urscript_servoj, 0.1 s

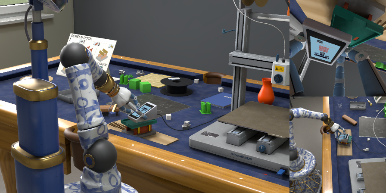R joints 79 -20 125 113 -40 38 6, 467 288 117, 71 -13 -69, 25 97 7, 46, tips 0 -70 145, 4 9 147, -6 11 147. Torso joints 328. Base. Camera -801 -1188 794, 63 71 -30, 75 -66 1
servoj([1.3797, -0.3485, 2.1806, 1.9674, -0.6960, 0.6650, 0.0985])
rq_move(172)
set_thumb([0.000, -0.070, 0.145])
set_index([0.004, 0.009, 0.147])
set_middle([-0.006, 0.011, 0.147])
set_torso([0.328])
set_base([0.000, 0.000, 0.0000])

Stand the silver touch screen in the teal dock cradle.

servoj([1.4344, -0.4409, 2.2233, 1.8920, -0.6352, 0.6309, 0.0742])
rq_move(168)
set_thumb([0.000, -0.029, 0.143])
set_index([-0.029, -0.019, 0.110])
set_middle([0.029, -0.017, 0.109])
set_base([0.000, 0.000, -0.0001])
